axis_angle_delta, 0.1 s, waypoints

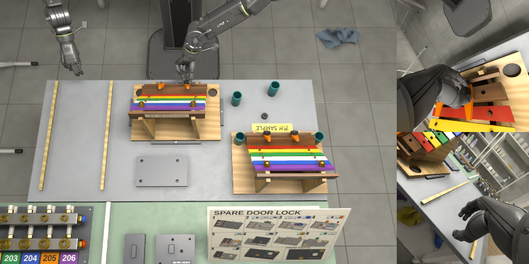R 449 -375 90, 10 0 -100, 98 20 10, 30, tips 13 18 104, 20 61 105, 5 61 106, -8 34 56, -18 33 50. L 506 47 94, 78 0 -62, 55 46 70, 16, tips 13 -25 104, 20 -53 104, 5 -55 105, -8 -36 47, -18 -35 43. Base. Camera 1126 78 1246, -34 1 -94, 1 100 0

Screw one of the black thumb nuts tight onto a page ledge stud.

right position: 0.0 0.1 0.1; rotation: 0.32 -0.08 0.94 0.5; gripper: 3.1; thumb: 0.0 0.0 0.0; index: 0.0 -0.1 0.0; middle: 0.1 0.0 0.0; ring: 0.0 0.0 0.0; little: -0.1 0.0 0.0
left position: 0.0 0.0 0.1; rotation: 0.77 0.03 -0.63 48.0; gripper: 0.1; thumb: -0.2 -1.3 -0.4; index: -0.1 0.4 -0.1; middle: 0.0 0.9 -0.3; ring: 0.0 0.1 0.0; little: 0.1 0.1 0.1
base: 0.0 0.0 0.0
